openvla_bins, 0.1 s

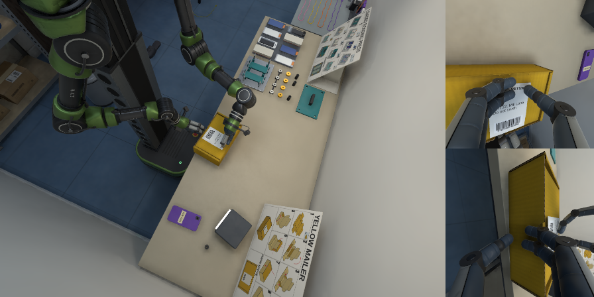R -112 -85 1091, 78 35 52, 58 -8 -81, 15, tips 0 -19 145, 12 17 146, -12 9 143. L 10 -26 1021, -26 66 71, -44 57 -70, 12, tips 0 15 145, 12 -15 147, -12 -14 147. Base. Camera 1887, 8 -36 -93

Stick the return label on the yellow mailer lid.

128 128 128 128 128 128 52 128 128 128 128 128 128 128 131 129 128 128 128 128 128 128 65 128 128 128 128 128 128 128 128 128 128 128 128
